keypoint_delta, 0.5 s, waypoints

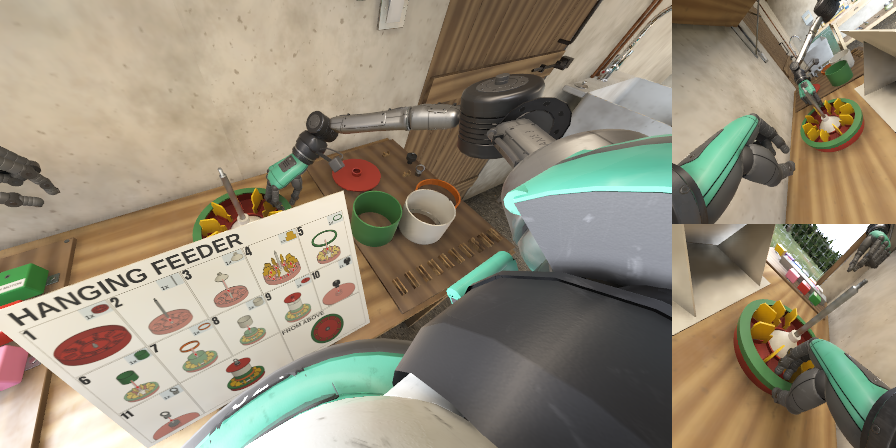R -125 464 418, -11 99 -2, -85 -11 -51, 19, tips 15 28 124, 25 62 126, 6 62 125, -11 43 56, -22 42 51. L -475 278 259, 25 94 23, -70 34 -62, 5, tips 15 -33 125, 16 -61 126, 6 -44 75, -10 -40 66, -22 -39 60. Base. Head -31 50. Camera 517, 2 80 60, 100 -3 0

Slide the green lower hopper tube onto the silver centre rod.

R629430511494501491496494464t500498500i499506500m500506501r500497508l500498508 L500500500503498502497501497t500500500i500500500m500500499r500500500l500500500 B500500500
